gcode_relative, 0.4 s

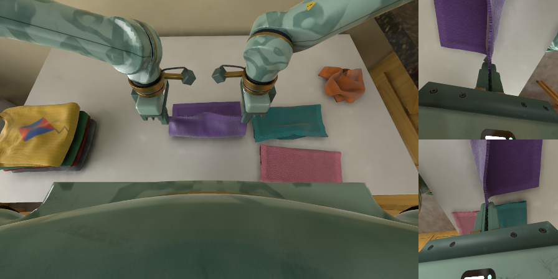R 366 -103 896, -11 0 -99, 99 0 -11, 3. L 360 128 897, -10 0 -99, -99 0 10, 3. Base. Head 0 69. Camera 144 0 1292, 36 0 -93, 0 -100 0

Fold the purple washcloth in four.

T1 G91 G1 X36.7 Y0.0 Z-11.9 A-0.1 B8.9 C-0.1 S0.0
T2 G91 G1 X35.2 Y0.0 Z-11.6 A0.0 B9.2 C-0.1 S5.4
